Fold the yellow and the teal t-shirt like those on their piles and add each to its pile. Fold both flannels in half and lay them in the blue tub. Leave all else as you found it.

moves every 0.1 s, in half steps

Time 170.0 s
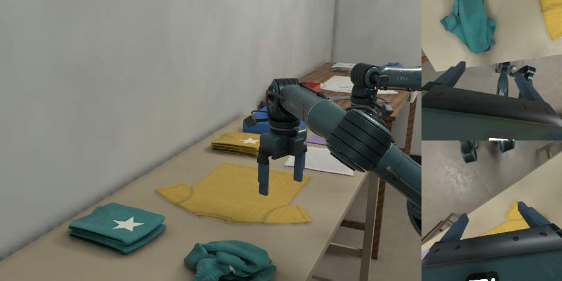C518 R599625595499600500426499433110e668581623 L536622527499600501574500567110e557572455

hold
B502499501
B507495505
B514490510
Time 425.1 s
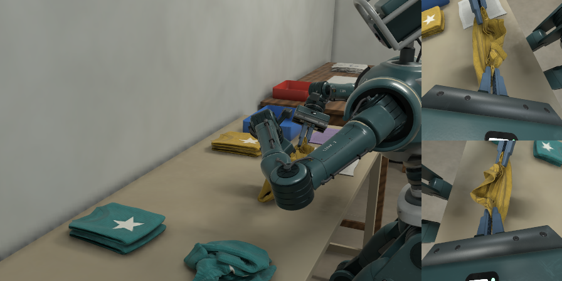C518 R568638651465571439407470520005e644612732 L551639620536570561563530428006e540616513

R462470524489522480500 L459470523487478481500
R457470528489522480500 L458470525487476481500
R456470526489522480500e470486500 L458470525490478482500
R458468525492520484500 L458468525490480484500
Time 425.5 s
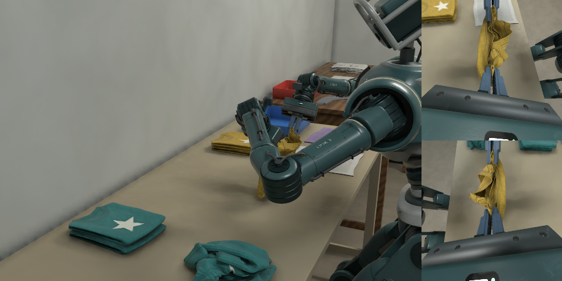C518 R559632656465570438408486537005e638610732 L542632625536570561577514438006e535615520

R458468525493516486500 L457468523491482486500
R458468525494514487500 L457466523492486488500
R458464525494514489500 L458464525494488489500
R464464523496512493500 L462464524495490491500
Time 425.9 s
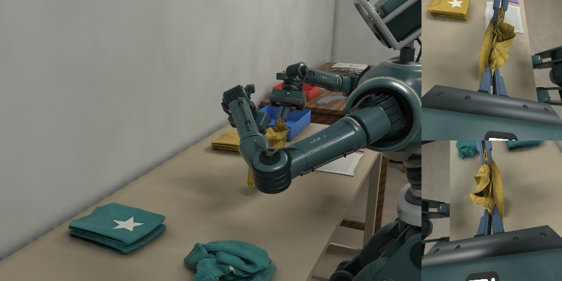C518 R550625661465571438412497547005e631607731 L533625630537570561584503446006e530612528

R467462520496508493500 L467462520496492495500
R472462516499504496500 L472462516
R475460515 L475462513499498498500
R479460513 L479460512
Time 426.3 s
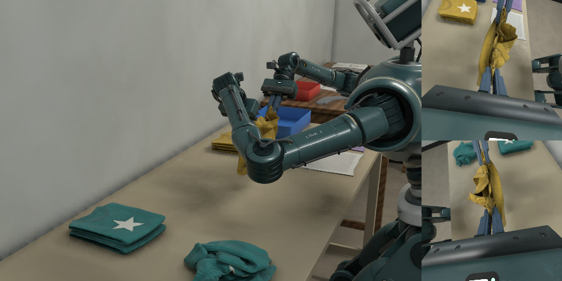C518 R544616665465571439413500550005e626604730 L526616634537570561586500449006e527609535

R482464510 L482464510
R489478506 L489478506
hold
hold
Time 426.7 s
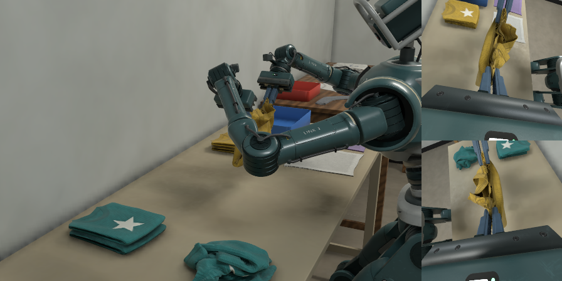C518 R541611666465571439413500550005e623602729 L524611635537570561586499449006e526606538

hold
L500500500
hold
hold
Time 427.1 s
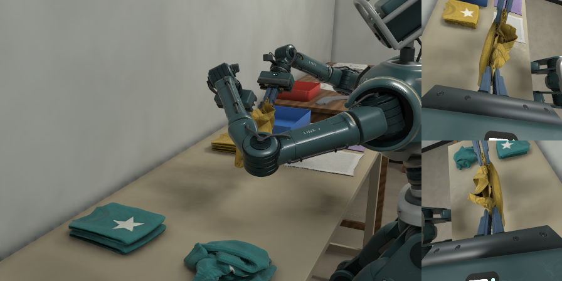C518 R541611666464570439413500550005e623602729 L524611635537570561586499449006e526606538

hold
hold
hold
hold
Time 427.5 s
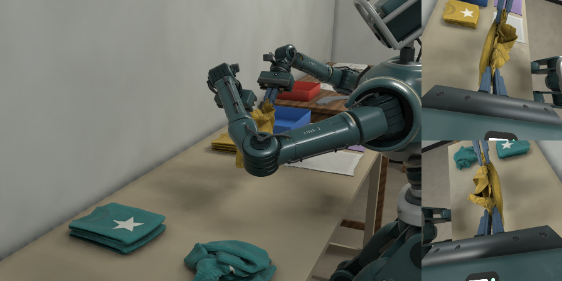C518 R541611666464571439413500550005e623602729 L524611635537570561586499449006e526606538

hold
hold
hold
hold
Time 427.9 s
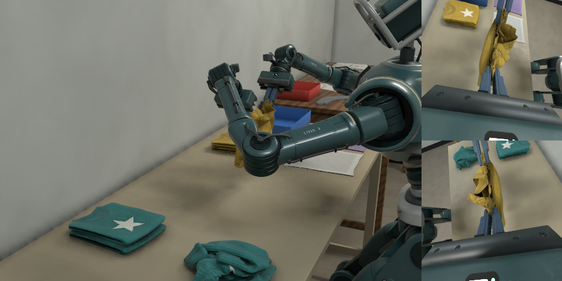C518 R541611666464571439413500550005e623602729 L524611635537570561586499449006e526606538

hold
hold
hold
hold
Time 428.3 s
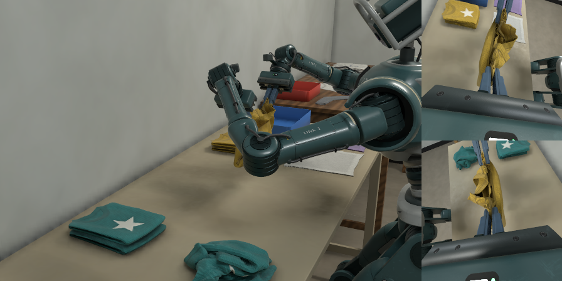C518 R541611666464571439413500550005e623602729 L524611635537570561586499449006e526606538

hold
hold
hold
hold
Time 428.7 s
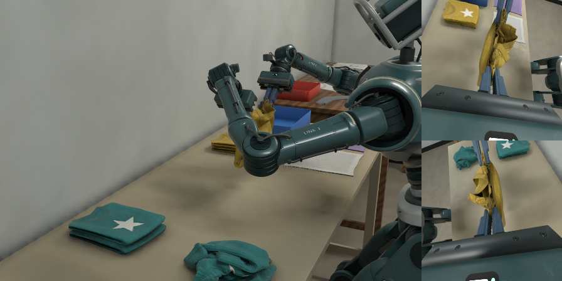C518 R541611666464571439413500550005e623602729 L524611635537570561586499449006e526606538

hold
hold
B500498500
B500495500
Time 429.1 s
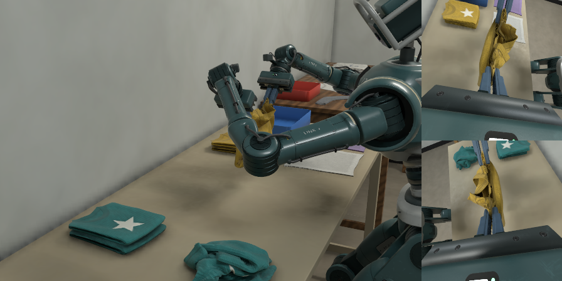C518 R541611666464571439413500550005e623602730 L524611635537570561586499449006e526606538

B500491500
B500487500
B500483500
B500480500
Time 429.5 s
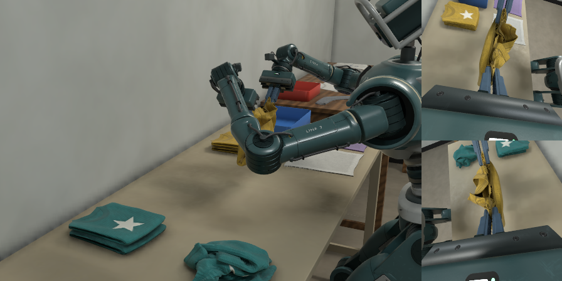C518 R544611671464571439413500550005e625602734 L526611640537570561586499449006e528606543

B500477501
B500474501
B500471500
B500469500
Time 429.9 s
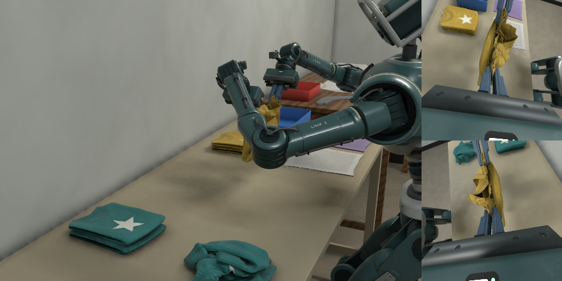C518 R548611680465571439413500550005e630602744 L531611650536570561586499449006e533606552

B500467500
B500465501
B500463501
B500462500
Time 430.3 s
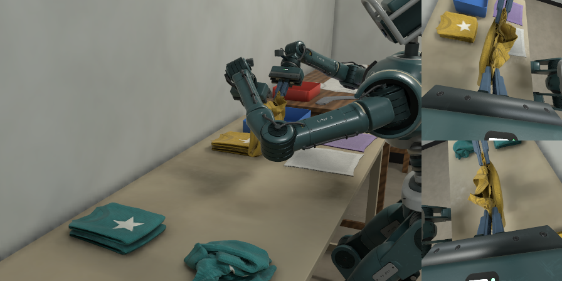C518 R555611694465571439413500550005e636602758 L537611663536570561586499450006e540606566

B500462500
B500461500
B500461501
B500461501
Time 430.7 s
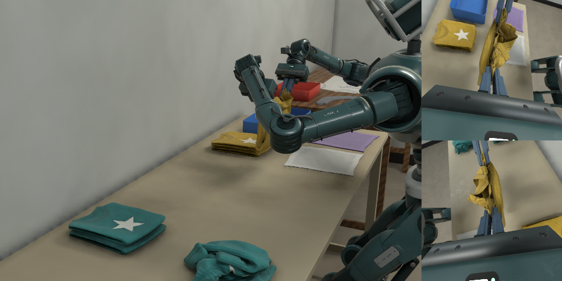C518 R562611709465570439413500550005e643602773 L545611678536570561586499450006e547606581

B500461501
B500462500
B500464500
B500465500
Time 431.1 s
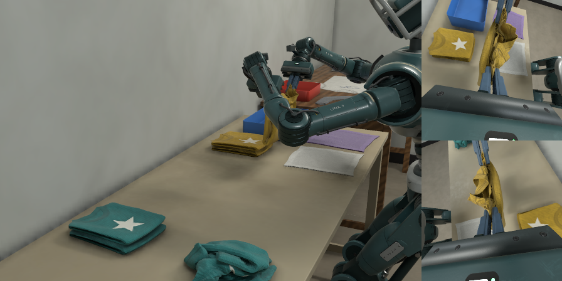C518 R569611724465570438413500550005e650602788 L552611693536570561586499450006e554606596

B500468500
B500470501
B500472501
B500474500
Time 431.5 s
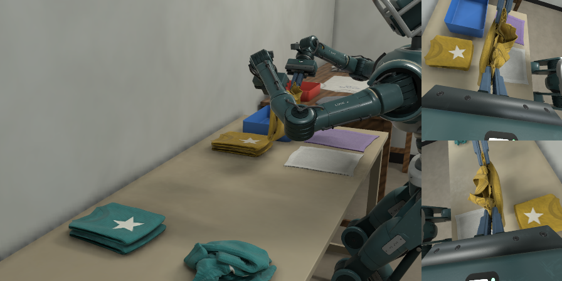C518 R575611735465571438413500550005e656602800 L557611705536570562587499450006e560606607

B500477500
B500480500
B500484500
B500488500
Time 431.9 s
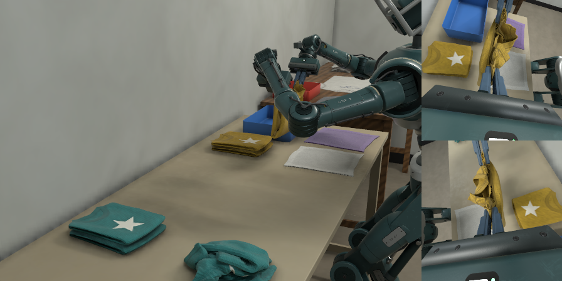C518 R579611744465570438413500550005e660602807 L561611713536570561586499450006e564606615

B500491500
B500495500
hold
hold
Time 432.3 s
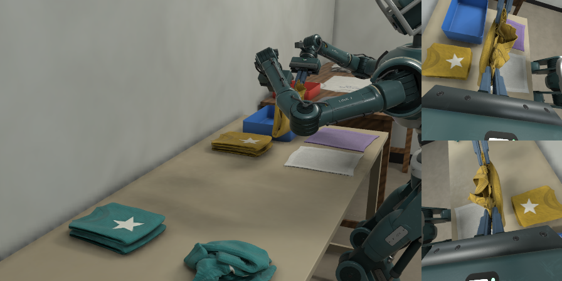C518 R580611746465570438413500550005e661602810 L562611715536570561586499450006e565606618

hold
hold
R490500514494498502500 L494500513504498499500
R478500529491496505500 L485500524509496495500
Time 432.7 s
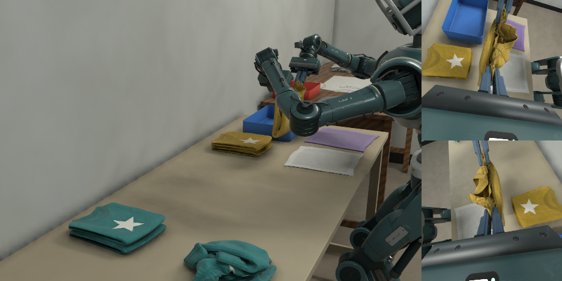C518 R579611747465569437413500549005e661602810 L562611716536569562587500450006e565607618

R471502538487496506500 L477502531513494494500
R469504538486496507500 L473504533513492494500
R464506538486496507500 L469506532514492493500
R460508537486494507500 L466508531514494493500
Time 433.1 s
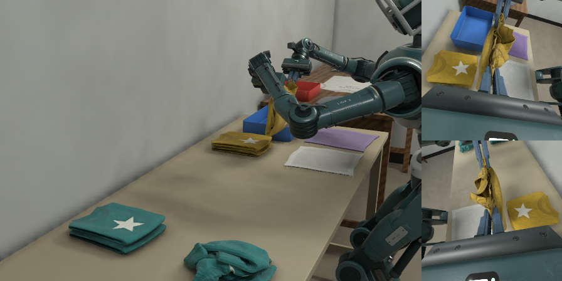C518 R572612755464561429411500546005e660606808 L556612723536561571589500454006e565610622

R456512532484496508500 L460512526514494491500
R454516526484500508500 L455516524516494490500
R453520524483504506500 L453522523516494490500
R455528522485504505500 L455528522514494491500
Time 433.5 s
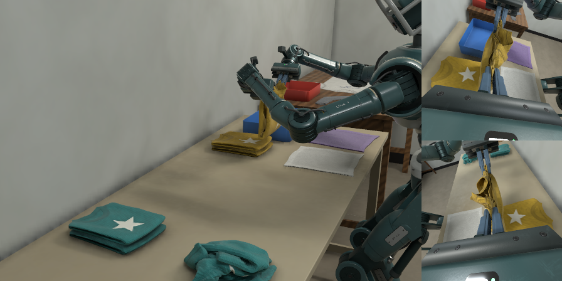C518 R563616761462550422410501544005e655611805 L547616728537550578591499458006e566615626

R460534520486508503500 L460532518509492490500
R467536515489512498500 L467536515505490490500
R474536511492514494500 L475538513501488491500
R482534508496512493500 L482536508499486492500
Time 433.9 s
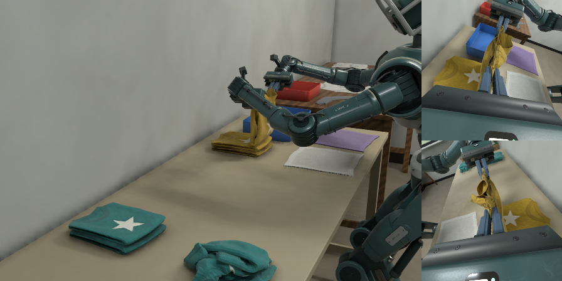C518 R555623764457543421414505550005e652615802 L540623731535544583593494463006e567619630

R491522505498508494500 L491522503
hold
R500500500 L500500500498498501500
hold
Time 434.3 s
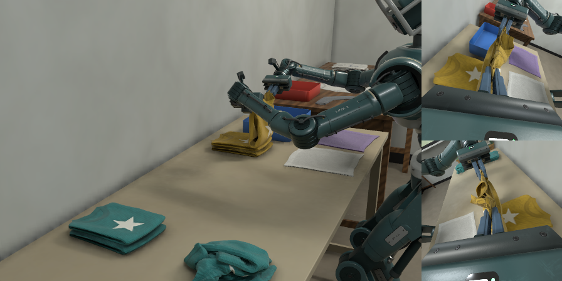C518 R554626765455544422416508553005e652616801 L538626732533544584594492467006e568620630

L500500500500500500500
hold
hold
hold
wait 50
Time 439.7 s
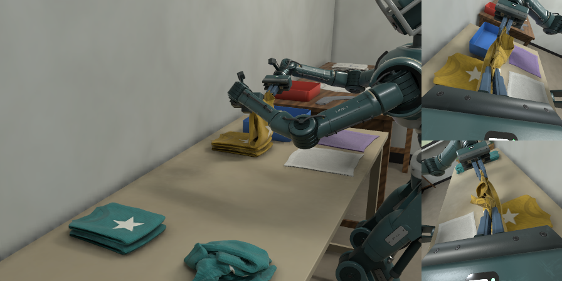C518 R554626765455544422416508553005e652616801 L538626732533544584594492467006e568620630

R495504504498506494500 L495504504496494495500
R490508508497510491500 L487508506495490491500e496492501
R486512509495514487500 L484510510494488489500
R484512510495514487500 L484510508492486488500
